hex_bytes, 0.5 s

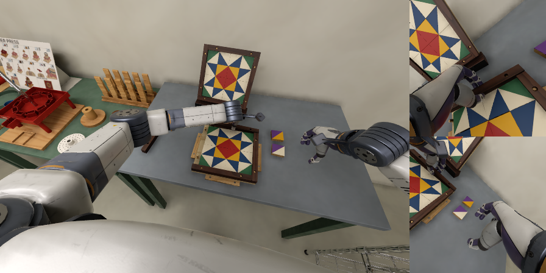R 356 470 289, 0 100 -1, 12 1 99, 60, tips 15 9 124, 24 85 125, 6 85 126, -10 40 66, -21 39 60. L 139 583 500, 5 100 2, -21 3 -98, 17, tips 15 -32 124, 24 -64 126, 6 -64 125, -10 -43 56, -22 -42 51. Base. Head 12 53. Camera 1432, 0 80 60, 100 0 0

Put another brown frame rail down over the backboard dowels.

8008008008008008006008008008008008008008008008008008008008008008007F78088228A780C809FA7800800800800800800800800800800800800800800800800800800800800
